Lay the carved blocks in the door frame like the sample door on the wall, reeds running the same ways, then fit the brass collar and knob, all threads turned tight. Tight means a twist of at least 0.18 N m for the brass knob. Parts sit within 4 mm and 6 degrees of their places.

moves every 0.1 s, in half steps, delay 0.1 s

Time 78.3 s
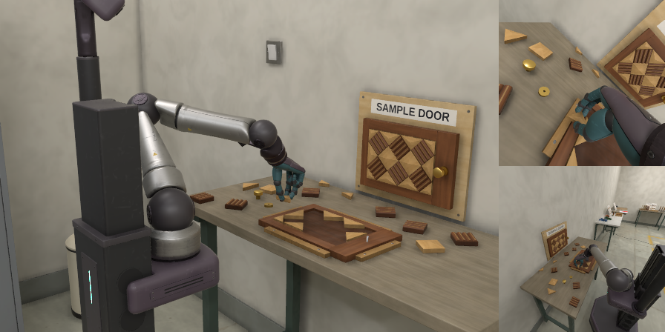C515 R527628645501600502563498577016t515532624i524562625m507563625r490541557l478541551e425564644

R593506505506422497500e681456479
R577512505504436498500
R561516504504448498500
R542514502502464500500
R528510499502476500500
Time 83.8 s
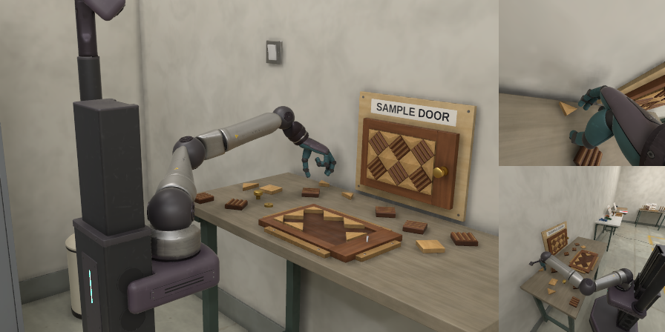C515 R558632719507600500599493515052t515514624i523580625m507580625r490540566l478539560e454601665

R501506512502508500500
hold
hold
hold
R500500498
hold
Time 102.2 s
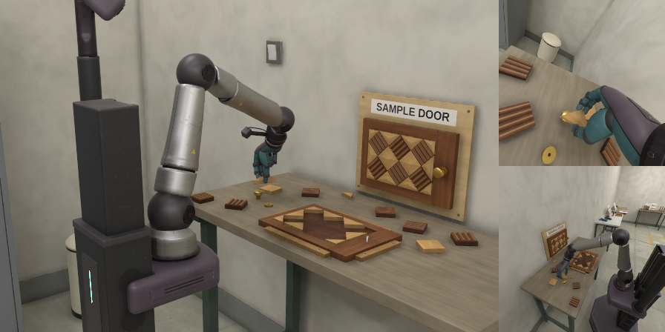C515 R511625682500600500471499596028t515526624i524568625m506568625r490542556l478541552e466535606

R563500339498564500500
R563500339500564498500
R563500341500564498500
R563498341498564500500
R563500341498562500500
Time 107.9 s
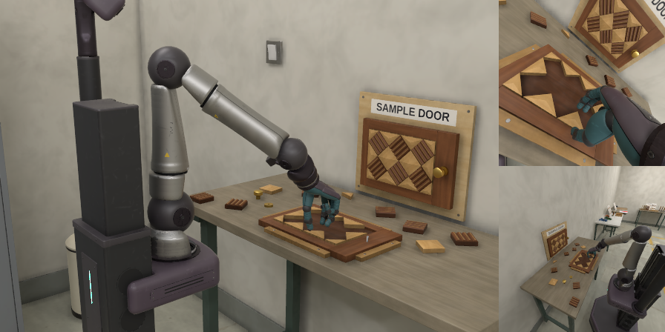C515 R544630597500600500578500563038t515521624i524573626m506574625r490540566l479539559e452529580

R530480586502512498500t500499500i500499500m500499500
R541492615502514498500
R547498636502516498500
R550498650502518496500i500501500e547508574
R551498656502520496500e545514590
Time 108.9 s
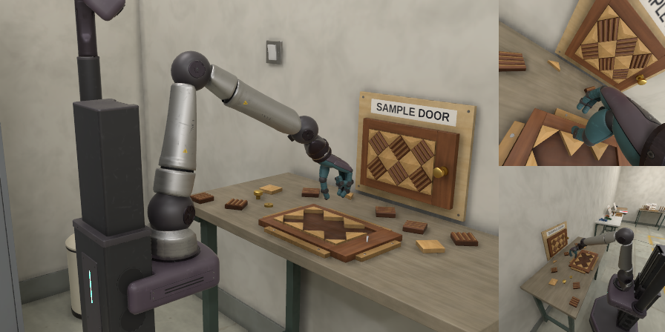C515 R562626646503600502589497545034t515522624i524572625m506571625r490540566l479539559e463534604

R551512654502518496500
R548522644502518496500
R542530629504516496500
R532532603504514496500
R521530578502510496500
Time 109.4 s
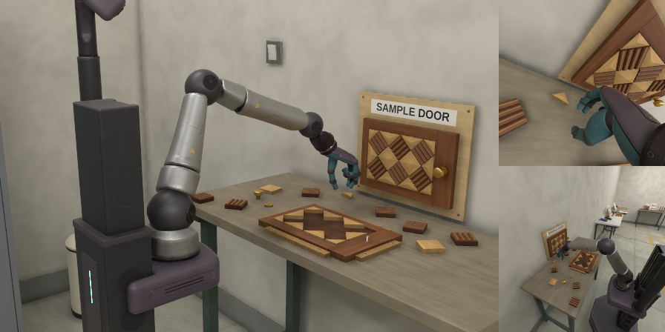C515 R573629676506600501594494533034t515522624i524572625m506571625r490540566l479539559e468548630

R517524555502508498500
R516516539
R512510523
R507504511
hold
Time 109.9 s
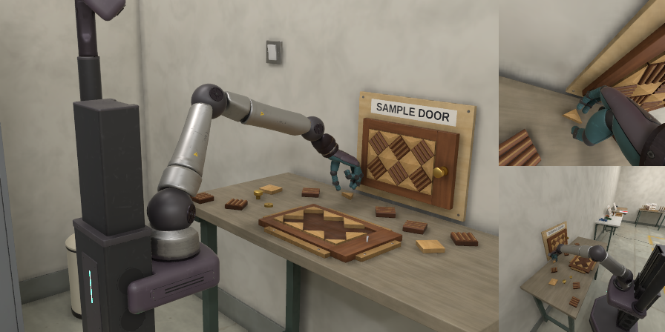C515 R577633688507600502596492528034t515522624i524572625m506571625r490540566l479539559e471558640

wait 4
R500498496
hold
hold
R500508496
R500520496
R500526496
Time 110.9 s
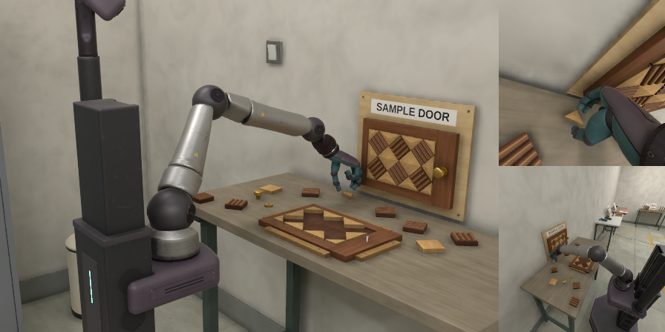C515 R577634688507600502596492528034t515522624i524572625m506571625r490540566l479539559e471559640

R500524496
R500516496
R497510494
R493504493
R487500487
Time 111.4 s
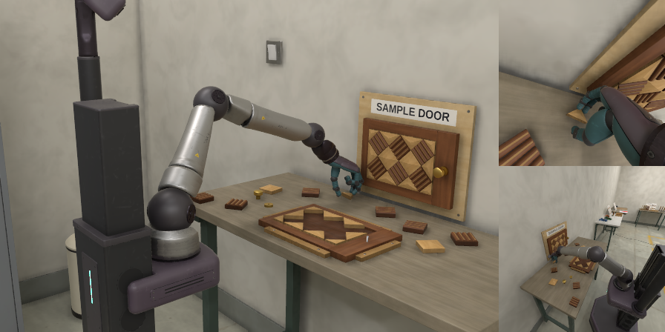C515 R577638688507600502596492528035t515522624i524572625m506571625r490540566l479539559e472560641

R480500484i500499500e480494500
R476500478e476490498
R474500476e475486494
R473498474e477484490
R480492480i500498500e483486490
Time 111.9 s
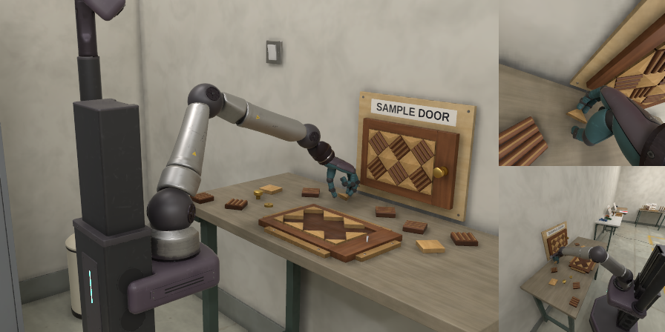C515 R573638685508600502596492528035t515522624i524572625m506571625r490540566l479539559e468558640

R489482489i500499500e489488491
R497468494498498500500t500505499i500498499m500497499r500500499l500500499e499488488
R506460499498494502500t500501500i499500500m500499500r499500500l501500500e508486483
R510468501498490502500i500501500
R514480503498486504500i500501501r500500501l500500501
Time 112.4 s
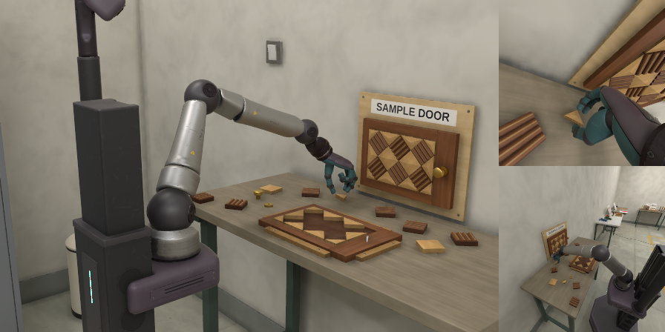C515 R572634683507600502595493530031t515524624i523570625m506570625r490540565l479539559e466555638

R515492505500484504500m500501500
R514496503500484504500
R510496501500488502500
R506498499500492502500
R502498500
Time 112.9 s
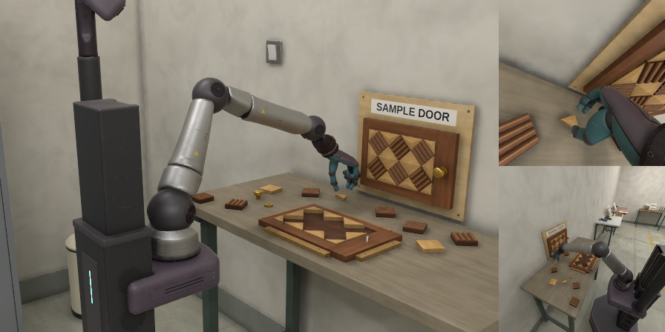C515 R574633684505600502592495539033t515523624i524571626m506571625r490540566l478539560e472553634

hold
hold
hold
R500514498500504500500
R498530498500506500500t500504500i500496499m500496500
R498540498500506500500m500498499r500500499l501500499
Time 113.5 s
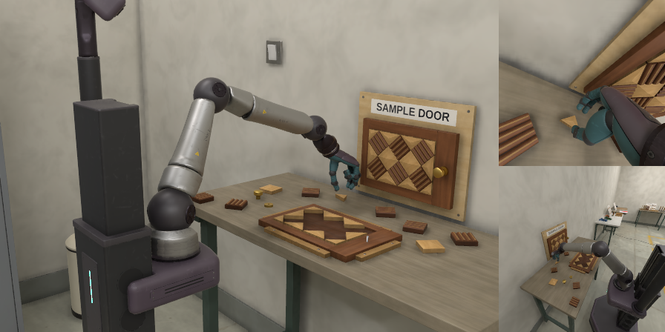C515 R575633685504600502592496540033t515523624i524571626m506571625r490540566l478539560e473553634

R498538496i500496500m500496500r499500500l501500500
R500528496t500504500i500498500m500498500r500500499l500500499
R500516496i500497500m500497500r500500501l500500501
R500508498t500503500i500495500m500496500
R500502498t500503500m500496500
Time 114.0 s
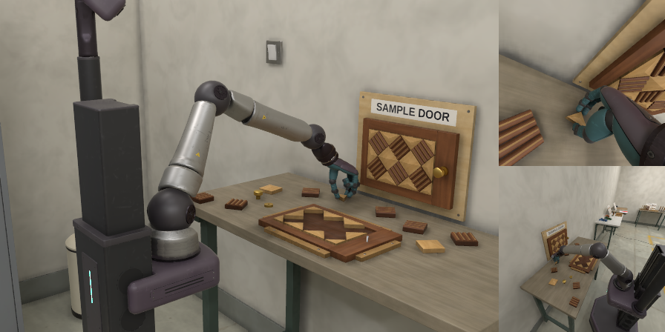C515 R574640684504600501593496537022t515529624i524566625m506566625r490540566l479539559e473555636

Rt500503500i500496500m500496500
Rt500502500i500499500m500500499r500500499l500500499
Rt501508498i499497499m500498499r500500498l500500498
Rt501514496i499494498m500495498r500500497l501500497
Rt501515495i499493497m500494498r500500497
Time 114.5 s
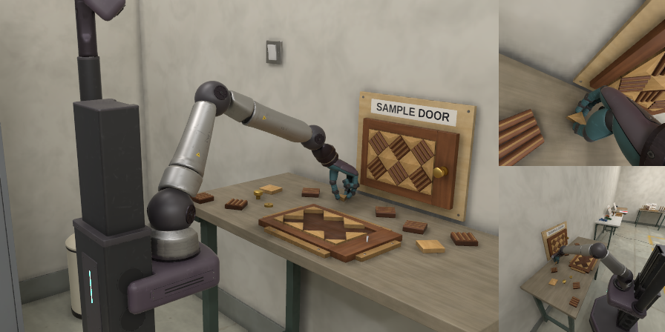C515 R574640685504600502593496537018t515530624i524563626m506564625r490540566l478539559e474555636

R500494498t501515495i499491497m500493497r500500497l501501497
R500476498m500493498r500500497
R500454496500502500500t501514496r500500497l501500498
R500442484500504500500r500500497l500500498
R503442466500506500500
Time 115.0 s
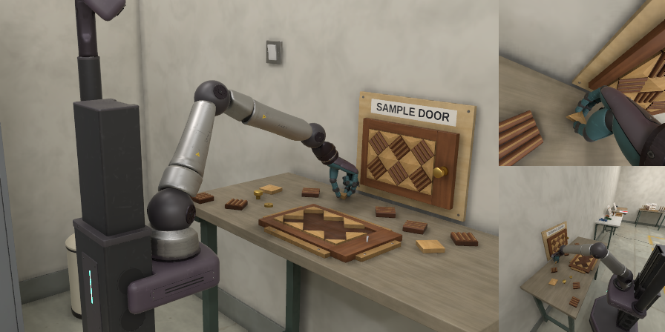C515 R574637685504600501593496537016t515532624i524562625m506563625r490540561l479540555e473555636

R504446435500510500500i498492498r500501497l500500498
R507450409500516500500
R509464381500520500500l500501498
R511480360500524500500
R512492348500526500500r499501499
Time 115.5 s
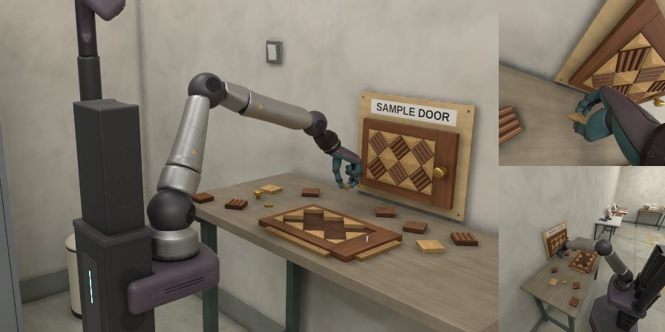C515 R575627672504600501595495529016t515532624i524562625m506563625r490541558l479540553e469548630

R513496342500528500500
R511498342500528500500t502514495l500501499e492476463
R511498340500528500500r500501499e497478464
R511502340498528500500
R511504342498528500500
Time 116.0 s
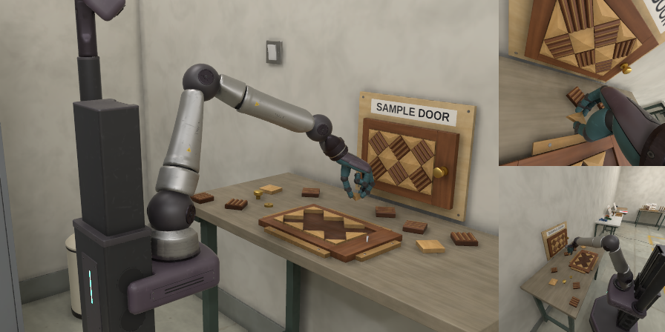C515 R577626641505600501599495511016t515532624i524562625m506563625r490542557l478541551e467542621

R510512352500526500500
R509518367500522500500
R508522391500518500500
R506522413500516500500
R504516439
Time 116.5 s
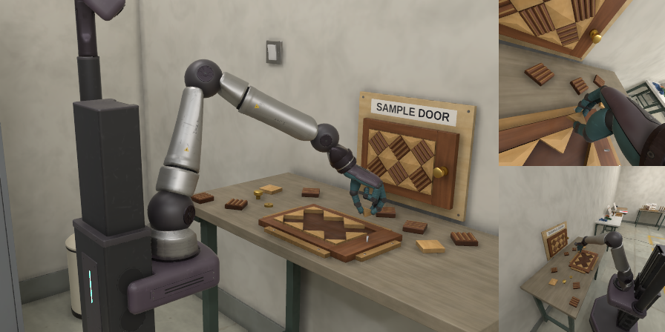C515 R579629613505600500600495494016t515532624i524562625m506563625r490542556l478542551e470539614

R502510458500508500500
R500506476
R499502486
hold
hold
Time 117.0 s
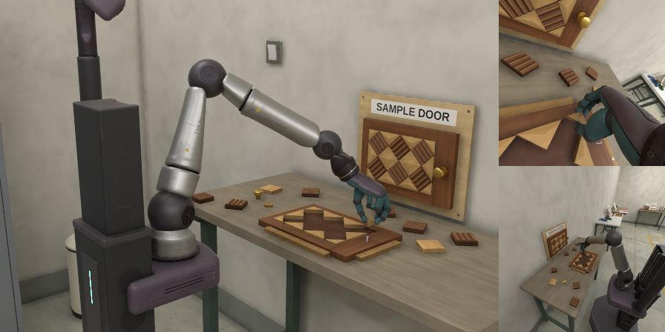C515 R580631605505600500599495489016t515532624i524562625m506563625r490542556l478542551e472539612

hold
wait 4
R498510498
R498520498500498498500
R498526498
R500526500
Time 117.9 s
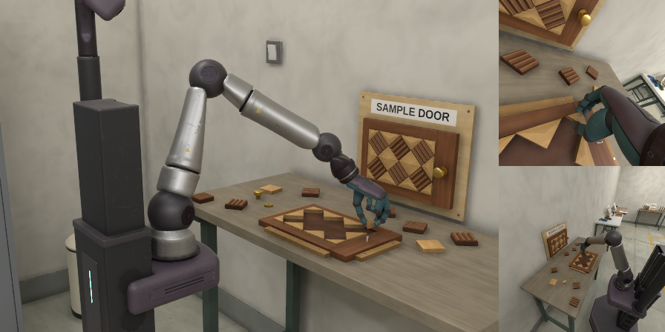C515 R580633604505600499599495489016t515532624i524562625m506563625r490542556l478542551e473539612

R504518498
R506510499t501510497i499494498m499494498r500501500
R506504497t500504499i500498499m500498499
Rt500499500i500501500m500501500r500499500
Rt500497500i500504500m501504500r500499500
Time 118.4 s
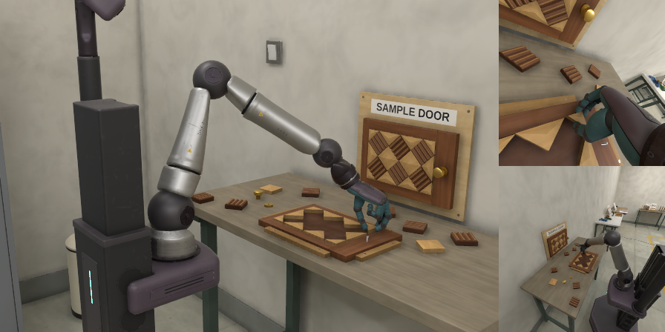C515 R581636604505600499599495490017t515531624i524562625m506563625r490543556l478542551e475540612

Rt500497500i500505500m500505500
hold
hold
Ri500502500r500500501l500499501
hold
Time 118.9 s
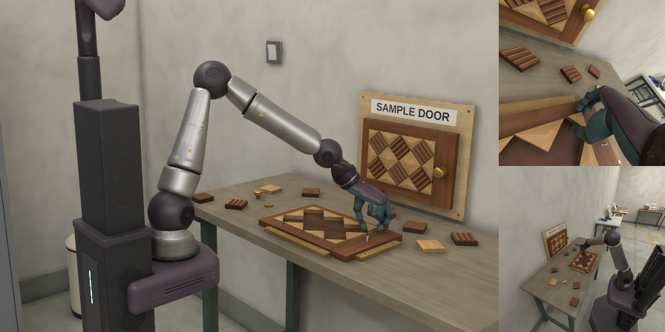C515 R581636604505600499599495490025t515527624i524567625m506568625r490542556l478542551e475540612

R500496500
hold
R500494498
R498496498
hold
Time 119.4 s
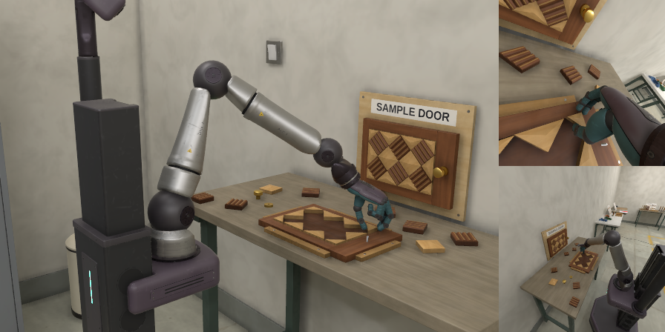C515 R581636604505600499599495490026t515527624i524569625m506568625r490542557l478541552e475540612

hold
hold
Rr500500502l501500502
Rt500496500i500503500m500503500r500498503l501499504
Rr500499506l500499503
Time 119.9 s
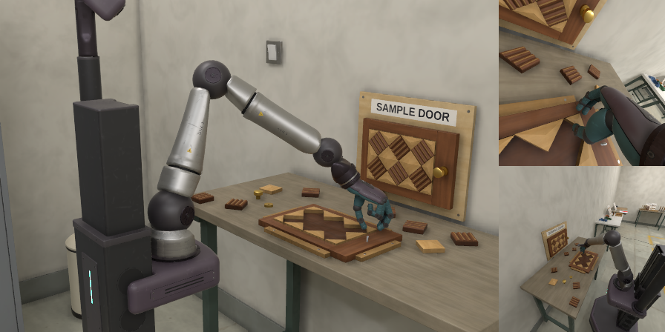C515 R581636604505600499599495490026t515527624i524569625m506568625r490541558l478541553e475540612

R498500498t500496500l501498503
Rr500500504l501499503
hold
Rr500500502l500500502
hold
Rr500500501l500500501
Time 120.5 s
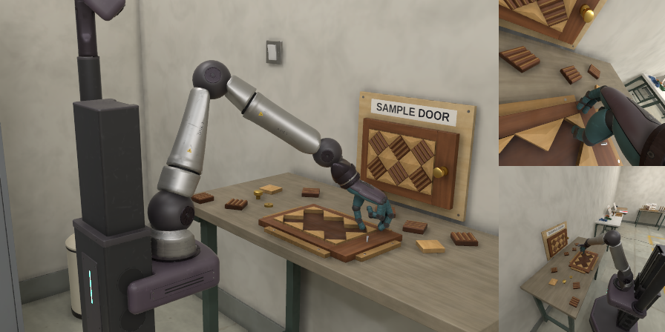C515 R580636604505600499599495490033t515523624i524572625m506571625r490540565l479539559e475540612

hold
R498496498
R498480498
R500458498t500495500i500504500m500505500l500500501
R509448493500498500500t500483500i500516500m500517500
R521454486t500483500i500516500m500517500
R544470472500494502500m500512500
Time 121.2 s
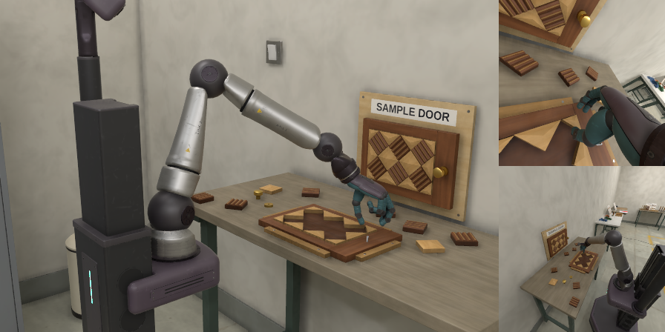C515 R581631604505600499599495490044t515518624i524577625m506577625r490540566l479539560e473539611

R564484460500492502500t500495500
R589494445500488504500
R606496434500488504500e603532466
R610502431500486504500e607540464
R604506434500488502500
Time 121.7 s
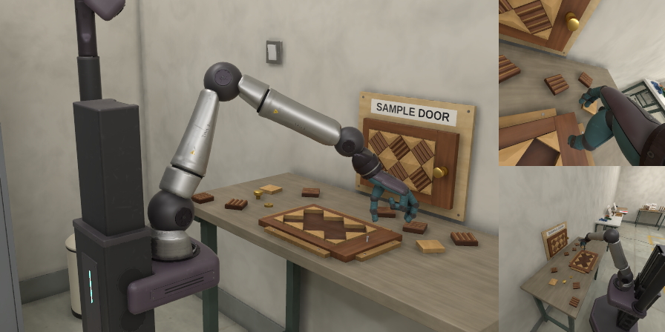C515 R594627596503600499600497496068t515505624i524588625m506588625r490540566l479539560e485541606

R589516443502490500500
R572524453502492500500
R551524467502494500500
R534520479500496500500
R519512488
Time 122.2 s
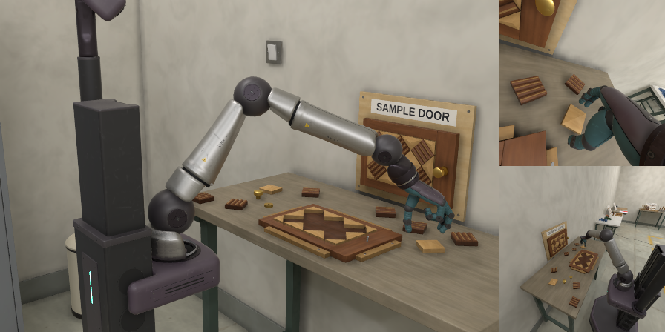C515 R612631585501600500600499503068t515505624i524588625m506588625r490540566l479539560e502549599

R509506493
hold
hold
hold
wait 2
R498498500500498500500
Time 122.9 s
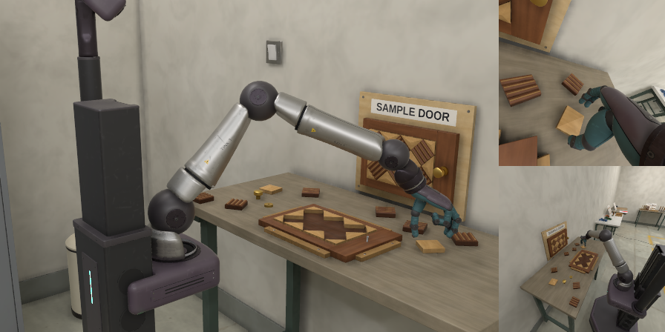C515 R614633584501600500600499504068t515505624i524588625m506588625r490540566l479539560e505551598

R496498502
hold
hold
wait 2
R498514498
R498530498t500502500i500499500
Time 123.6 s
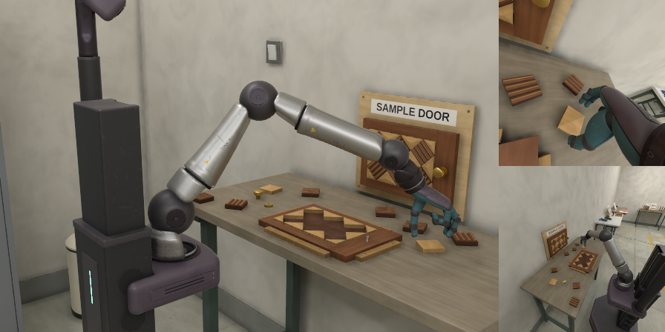C515 R614633584501600500600499504068t515505624i524588625m506588625r490540566l479539560e505551598

R498540498t500508500i499497500m500497500l500501499
R498538498t500504500m500496500l500501500
R498528500t500508500i500496500m500496500l500500499
R498518500t500504500i500495500m500496500l501500500
Rt500504500i500495500m500495500
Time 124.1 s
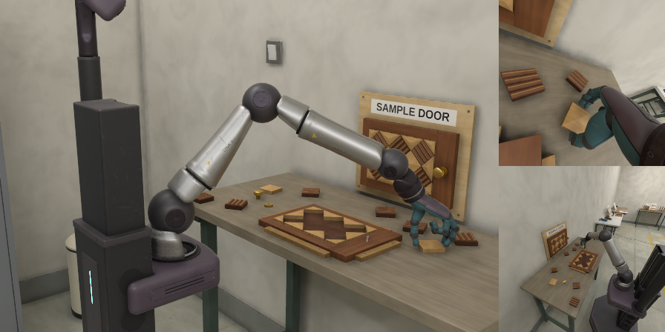C515 R614639584501600500600499504059t515511624i523585625m506585625r490540566l478539559e507552597

Rt500502500i500495500m500495500
Rt500501500i500499500m500499500
Rt500508500i500497500m500498500r500500499
Rt501516498i499494500m500495499r500500497l500500497
R498496498t501520497i499491499m500492498
R498476498t501518497r500500497
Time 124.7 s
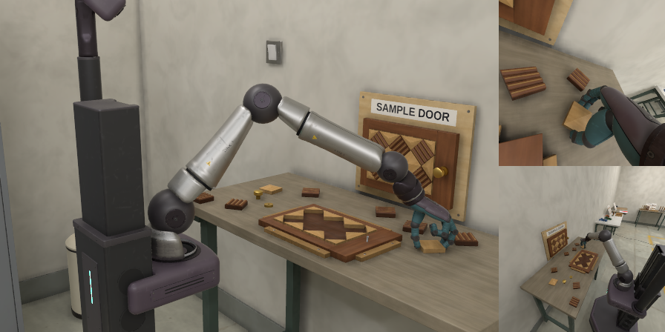C515 R614640584501600500600499504052t515515624i523581625m506582625r490540564l479539558e507553597

R496454500t501518497i499489499m500490498r500500497l500500498
R482440506500502500500l501501498
R463442514t501517497i500490499m500491498r500500497l501501498
R434446526500504500500t501516498i500491499m500492499r500500497l500501498
R407452535500508500500t501515498l500500498
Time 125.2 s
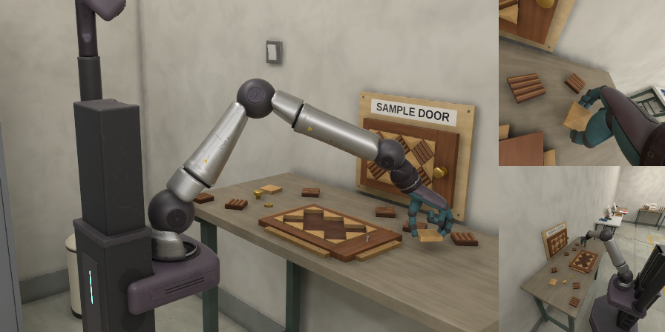C515 R611632585501600500600499504051t515515624i524581625m507581625r491540560l479540554e503550598

R376466548500510500500i499492499m499493499r500501498l500500498
R353482556500512500500t501514498l500501498e366442531
R339494561500512500500t501513498i499493499m499494499r499501498e356448526
R335500562500512500500m500494499r499501499e354454506
R345506557500512502500r499501499l500501499e365464493
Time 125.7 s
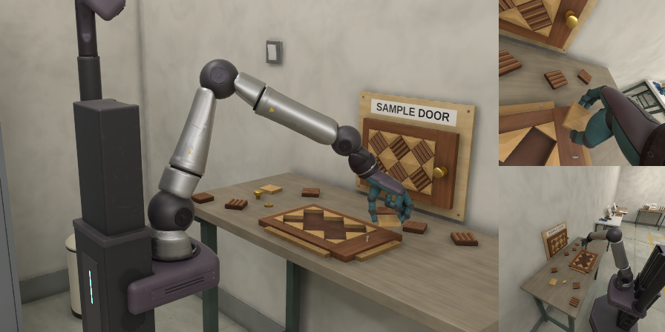C515 R585626596502600499600498496051t515515624i523581625m506581625r490541557l479541551e480538603

R360514551500510502500r500502499e384472483
R386522543500508502500e410482482
R409524535500506502500
R436520522
R455514514500504502500
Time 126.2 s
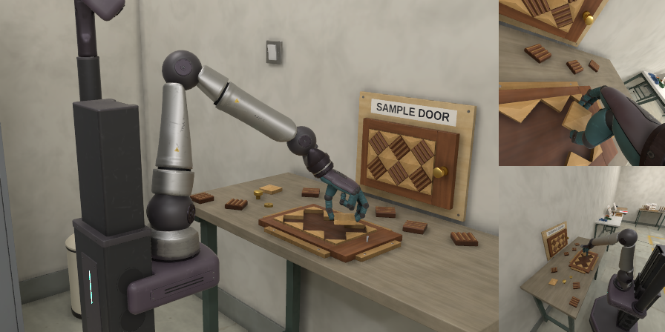C515 R561630606502600500599498490051t515515624i523581625m506581625r490543556l478542551e457533601

R475510508
R486506503
R494502501
hold
hold
